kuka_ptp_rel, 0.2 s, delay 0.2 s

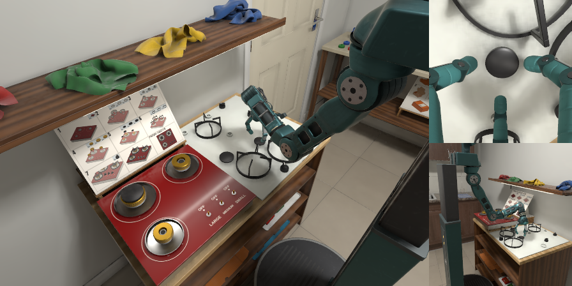R joints 15 21 91 -41 -102 -110, 472 -176 65, 1 0 -100, 12 99 0, 66, tips 0 -41 153, 36 21 153, -35 20 153. Torso joints 702. Base. Camera -42 585 834, 55 -50 -67, -71 -70 -6

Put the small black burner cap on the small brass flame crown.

PTP_REL {A1 -0.07, A2 -0.59, A3 -2.46, A4 0.25, A5 2.30, A6 2.06}
GRIP(65.6)
